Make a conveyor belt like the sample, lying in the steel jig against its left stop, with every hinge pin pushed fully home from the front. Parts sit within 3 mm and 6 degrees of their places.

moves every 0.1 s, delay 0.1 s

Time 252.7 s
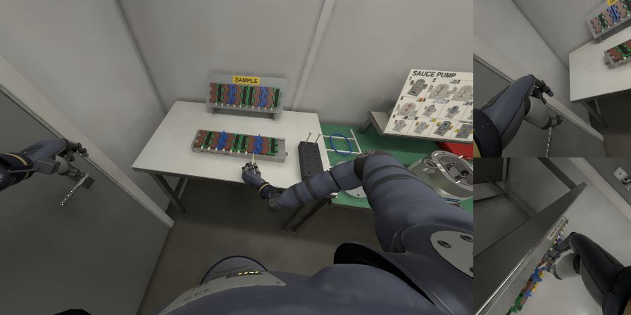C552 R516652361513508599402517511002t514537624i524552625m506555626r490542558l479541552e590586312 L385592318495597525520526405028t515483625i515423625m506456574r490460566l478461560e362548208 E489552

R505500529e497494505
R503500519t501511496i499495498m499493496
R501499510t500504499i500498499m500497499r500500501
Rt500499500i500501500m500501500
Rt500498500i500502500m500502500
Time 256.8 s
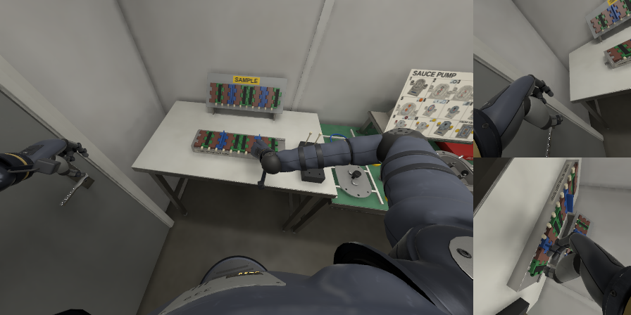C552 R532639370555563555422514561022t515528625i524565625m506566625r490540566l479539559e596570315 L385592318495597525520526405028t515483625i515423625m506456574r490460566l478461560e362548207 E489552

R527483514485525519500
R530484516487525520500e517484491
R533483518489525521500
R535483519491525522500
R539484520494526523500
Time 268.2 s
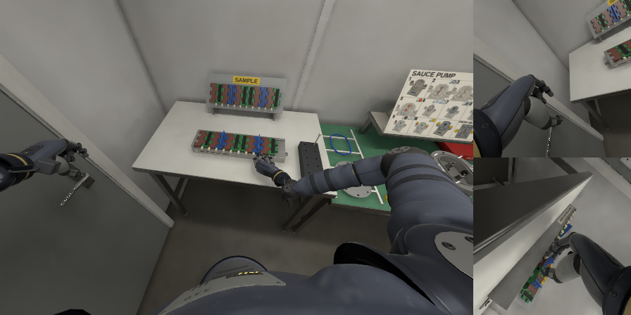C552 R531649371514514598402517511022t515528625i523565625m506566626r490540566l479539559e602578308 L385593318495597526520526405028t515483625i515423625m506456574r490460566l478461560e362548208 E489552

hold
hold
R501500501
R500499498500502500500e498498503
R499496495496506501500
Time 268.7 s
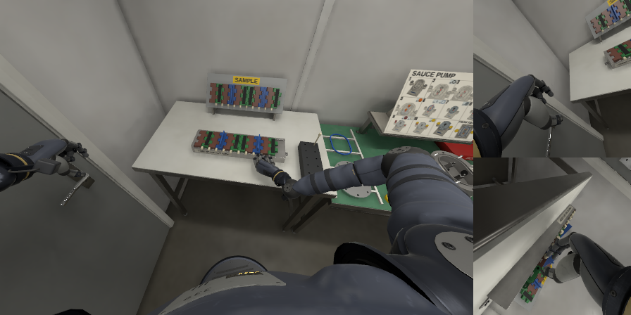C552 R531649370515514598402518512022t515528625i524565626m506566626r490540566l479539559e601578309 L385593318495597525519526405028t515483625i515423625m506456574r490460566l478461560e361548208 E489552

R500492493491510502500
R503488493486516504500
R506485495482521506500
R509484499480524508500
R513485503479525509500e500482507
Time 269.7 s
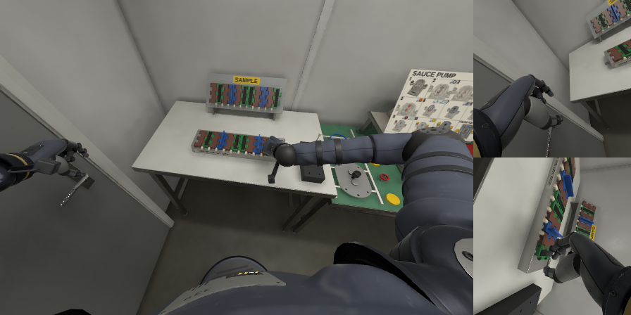C552 R546636370553576538431513571022t515528625i524566626m506566626r490540566l479539559e606563309 L385593318495597525520526405028t515483625i515423625m506456574r490460566l478461560e362548208 E489552

R531484516488526520500
R534484518490526521500
R537483519492525521500
R541483520494525522500
R545484521496525523500e516492482
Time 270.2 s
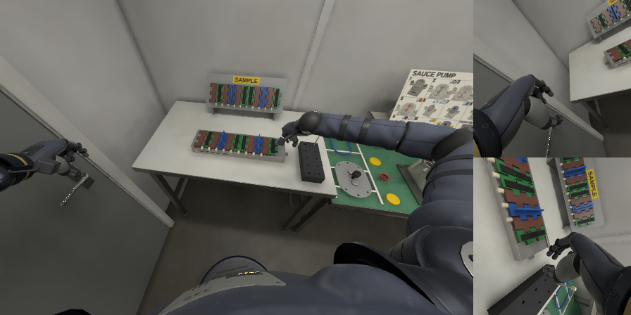C552 R564628379528596502467508594022t515528625i524566626m506566626r490540566l479539559e615558301 L385593318495597525519526405028t515483625i515423625m506456574r490460566l478461560e362548207 E489552

R549486522499525523500e515492482
R553487523501525522500e514495481
R554491521502523520500e511498484
R552495518503519517500e508500488
R542500513504513512500e506502490
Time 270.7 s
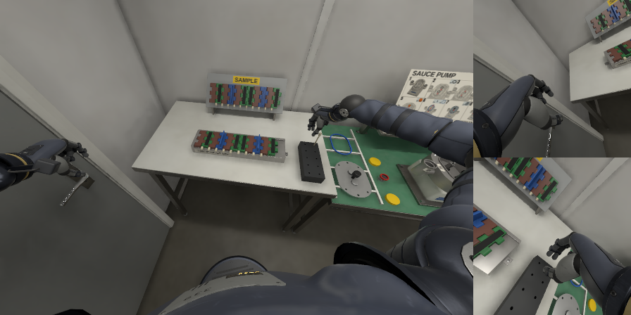C552 R587623389492600498504502600022t515528625i524566626m506566626r490540566l479539559e621556294 L385592318495597526519526405028t515483625i515423625m506456574r490460566l478461560e361548208 E489552

R531504507503508506500e503502496
R517505503501504502500
R508504500
R503502499500500500500
hold
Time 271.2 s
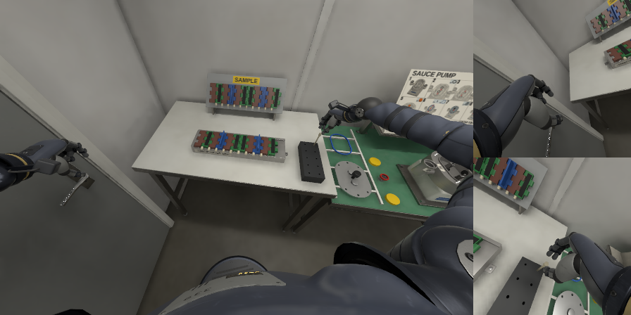C552 R598625392483598502515500599022t515528625i524566626m506566626r490540566l479539559e623556291 L385593318495597525520526405028t515483625i515423625m506456574r490460566l478461560e362548207 E489552

R500500500
hold
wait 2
R499506500
R499512500
R499514500
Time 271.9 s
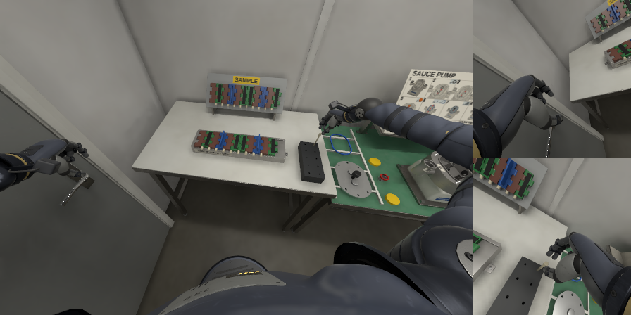C552 R598625392483599503514500599022t515528625i524566626m506566626r490540566l479539559e622557292 L385593318495597525520526405028t515483625i515423625m506456574r490460566l478461560e362548208 E489552

R500512501
R500508500
R500504500t500505500i500495500m500495500
Ri500494500
Rt500505500i500494500m500494500
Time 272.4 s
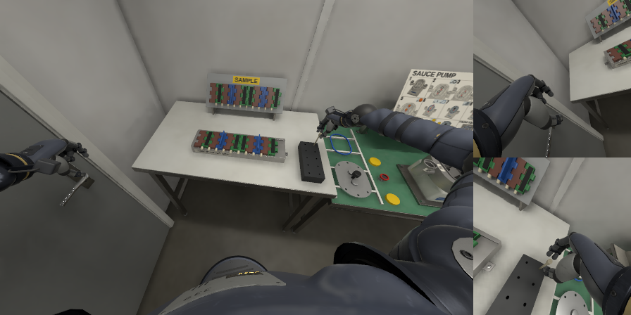C552 R598631392483599502514500599021t515529625i524565626m506565626r490540566l479539559e621558293 L385593318495597525519526405028t515483625i515423625m506456574r490460566l478461560e361548207 E489552

Rt500505500i500494500m500494500
Rt499505500i500494500m500494500
Rt499505500i500494500m500494500
Rt500501500i500493500m500494500
Rt501505498i499497498m500498498
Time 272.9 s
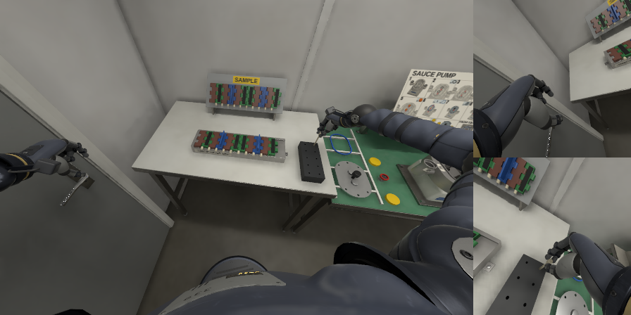C552 R598631393483599502514500599005t515535625i524556626m506556626r490540566l479539559e621558293 L385593318495597525520526405028t515483625i515423625m506456574r490460566l478461560e361548208 E489552

R500499500t501507497i499498498r500500497l501501498
R500494500m500499498
R500487500t500506498i500499499m500499499r500500497l501500497
R499477500t500504499m500497499r500500497l500500498
R499469499r500501498
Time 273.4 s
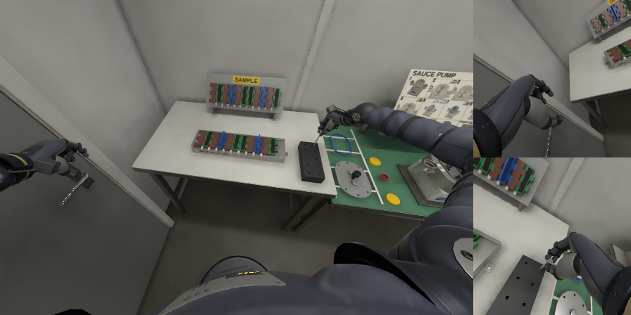C552 R598628392483599503515500599004t515537624i524555625m506556625r490540563l479539557e622558292 L385593318495597525519526405028t515483625i515423625m506456574r490460566l478461560e361548207 E489552

R497471496r500501498l500501499
R491477491500499500500
R479483484499497498500
R466487478498494494500
R451491477497487488500
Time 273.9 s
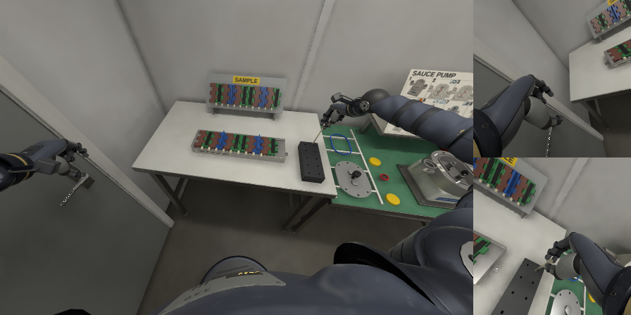C552 R594615389484599502513500599004t515536624i524555625m506556625r490541561l479540555e624554288 L385593318495597525519526405028t515483625i515423625m506456574r490460566l478461560e361548208 E489552

R442494478496481483500t501505499l500500499e492497515
R438499479497478480500e487495523
R440503478499476478500r500500499e483499526
R444507476501475477500e481501527
R449511474503475477500
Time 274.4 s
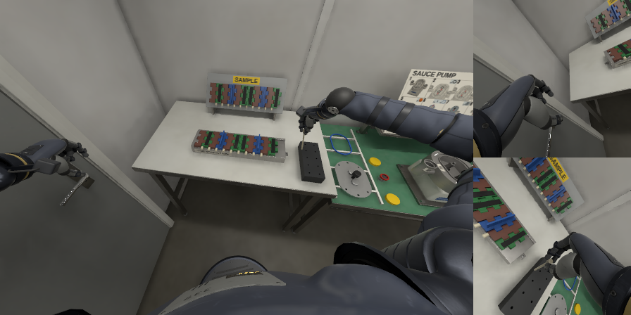C552 R566613376516599499480505598004t516536624i524555625m506556625r490541560l479540554e620553296 L385593318495597525520526405028t515483625i515423625m506456574r490460566l478461560e362548207 E489552

R455513471505475477500
R459516468506475478500
R464519467509475479500
R470522467511475480500
R476524466513475481500
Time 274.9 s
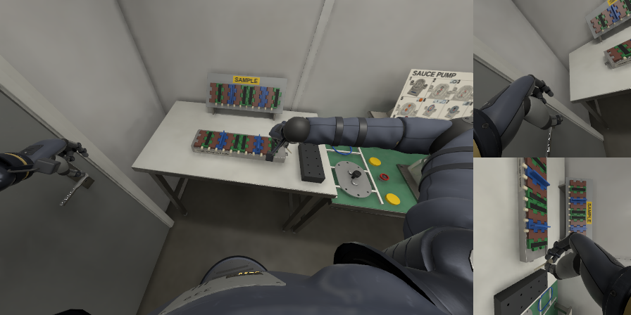C552 R542621359552580530438512577004t516536624i524555625m506556625r490541560l479540554e607558310 L385592318495597525520526405028t515483625i515423625m506456574r490460566l478461560e362548208 E489552

R482526467515475483500e486519508
R487528468517475484500
R492529471518475486500
R496530474519475488500
R499532479520475489500e506530483
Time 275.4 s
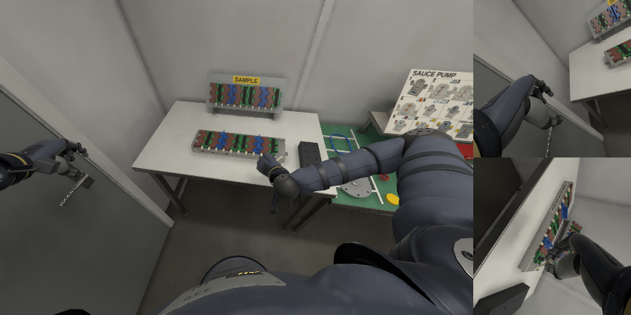C552 R534633346550551570415516550004t516536624i524555625m506556625r490541560l479540554e603568311 L385592318495597525520526405028t515483625i515423625m506456574r490460566l478461560e362548208 E489552

R501532485521476492500e511532475
R502531491520478494500e512529473
R500527497515483496500e505521483
R498522503511488497500
R495513505506493499500
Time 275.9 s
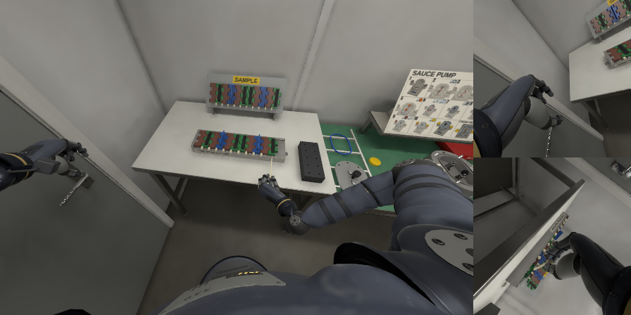C552 R533648339521516596403517518004t516536624i524555625m506556625r490541560l479540554e606583301 L385592318495597525519526405028t515483625i515423625m506456574r490460566l478461560e361548208 E489552

R496506504502497500500
R498502502
hold
R500500500500500500500
hold
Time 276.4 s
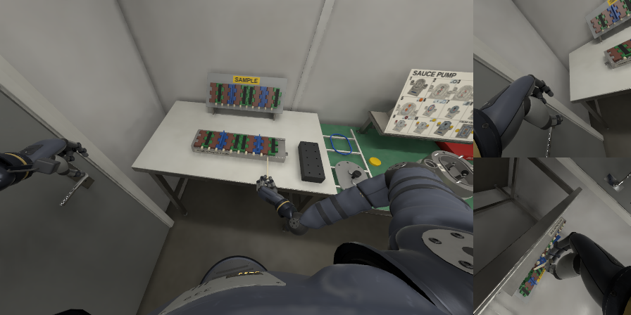C552 R531651341515511598402517513004t516536624i524555625m506556625r490541560l479540554e605585301 L385592318495597525520526405028t515483625i515423625m506456574r490460566l478461560e362548208 E489552

hold
hold
hold
R502501501501500500500
R504502503502501499500
R504503505502501499500
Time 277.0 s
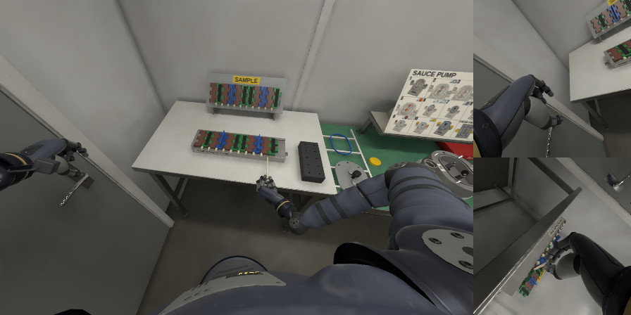C552 R531651341515510598402517513004t516536624i524555625m506556625r490541560l479540554e605585301 L385592318495597525520526405028t515483625i515423625m506456574r490460566l478461560e362548208 E489552

R503502506
R502501506501500500500
R502500507
R501500508
R501499508
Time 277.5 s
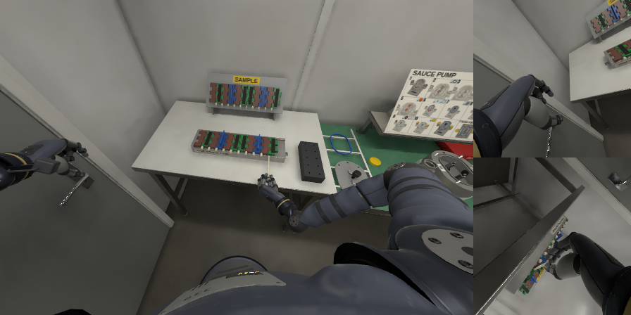C552 R533652344516508598403518514004t516536624i524555625m506556625r490541560l479540554e604585301 L385592318495597525520526405028t515483625i515423625m506456574r490460566l478461560e362548208 E489552

R501499505
hold
hold
hold
R501500506t500509497i499496499m500495498
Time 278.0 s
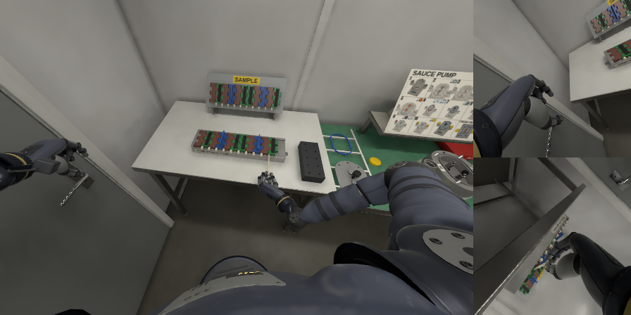C552 R533652346516508598403517514004t516536624i524555625m506556625r490541560l479540554e605585302 L385592318495597525520526405028t515483625i515423625m506456574r490460566l478461560e361548208 E489552

R502500515t501514495i498493498m500493497r499501498l500501499
R504500527t501515495l500501498
R506500535m499492496r500501498e496491509
R507500539r500501498l500501498
R506500538r500501498
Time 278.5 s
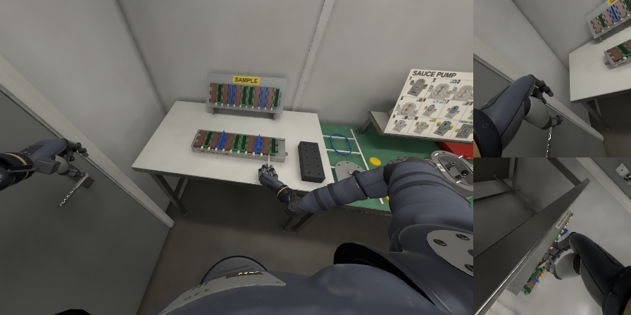C552 R535652359516507598403517514003t516538624i524555626m506556626r490542558l478541552e604583304 L385592318495597526520526405028t515483625i515423625m506456574r490460566l478461560e361548208 E489552

R504500529
R503500520t501510496i499495498m500494497
R502500509t500503499i500498499m500498499
Rt500499500i500501500m500501500r500500501
R500500500t500498500i500503500m500503500
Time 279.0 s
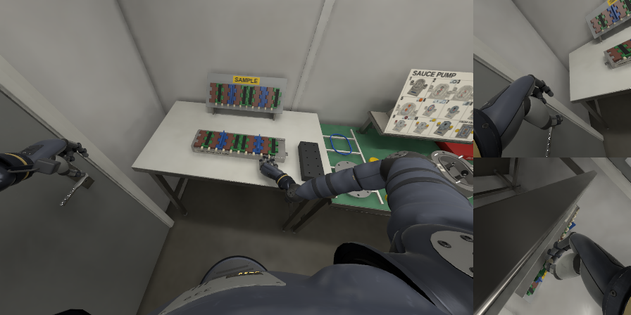C552 R537652370516508598403518514004t516537624i524555625m506556625r490543556l478542551e602581306 L385592318495597525520526405028t515483625i515423625m506456574r490460566l478461560e362548208 E489552

Rt500497500i500504500m500504500
Rt500496500i500504500m500504500
Rt500493500i500508500m500507500r500500502l500499501
Rr500497504l501497504
Rr500497504l501498506
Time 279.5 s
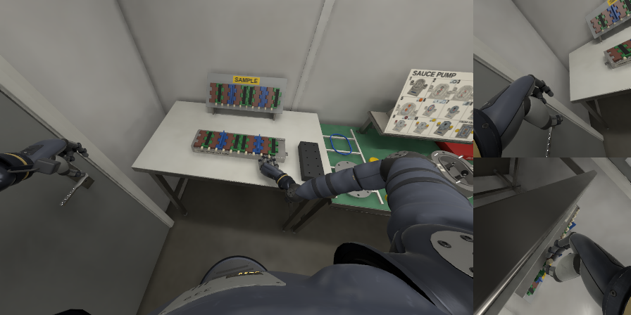C552 R537652370516508598403517514017t515531624i524562625m506563625r490542558l478541552e602581306 L385592318495597525520526405028t515483625i515423625m506456574r490460566l478461560e361548208 E489552

Rr500499503
R500500499r500500502l500500503
R499500496r500500502l500500502
R499499492r500500502
R501498490r500500502
